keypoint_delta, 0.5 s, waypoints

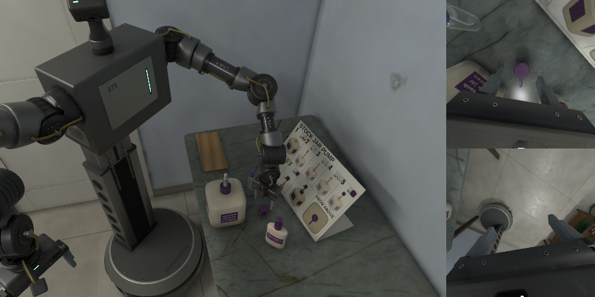R -387 724 299, 0 100 0, -56 0 -83, 110. L 173 1113 800, 0 100 0, 75 0 -66, 68. Base. Camera 1189, 0 71 71, 100 0 0

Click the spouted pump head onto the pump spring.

R500500501 L501550498504499500502500498 B500500500
